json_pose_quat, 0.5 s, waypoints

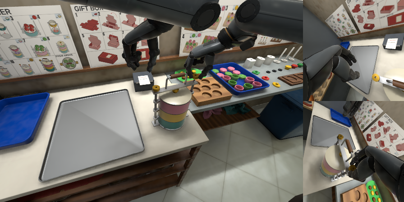R 540 -233 242, 0 0 -100, 51 86 0, 18, tips 17 29 123, 25 63 125, 6 64 125, -14 43 56. L 499 -27 316, -1 1 -100, -54 -84 0, 31, tips 17 -23 123, 26 -71 124, 6 -71 124, -13 -40 67. Base. Head -7 43. Camera 132 -10 512, 72 -9 -69, -12 -99 0
{"right": {"position": [0.540, -0.233, 0.242], "rotation": [0.001, 0.262, 0.965, 0.001], "gripper": 0.018, "thumb": [0.017, 0.029, 0.123], "index": [0.025, 0.063, 0.125], "middle": [0.006, 0.064, 0.125], "ring": [-0.014, 0.043, 0.056]}, "left": {"position": [0.499, -0.027, 0.316], "rotation": [0.001, -0.960, 0.279, 0.006], "gripper": 0.031, "thumb": [0.017, -0.023, 0.123], "index": [0.026, -0.071, 0.124], "middle": [0.006, -0.071, 0.124], "ring": [-0.013, -0.040, 0.067]}, "base": [0.000, 0.000, 0.000], "head": [-0.122, 0.759]}

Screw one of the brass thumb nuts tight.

{"right": {"gripper": 0.003, "thumb": [0.019, 0.047, 0.118], "index": [0.024, 0.055, 0.122], "middle": [0.006, 0.054, 0.121], "ring": [-0.013, 0.042, 0.057]}, "left": {"position": [0.506, -0.068, 0.274], "rotation": [0.003, -0.981, 0.196, 0.004]}}
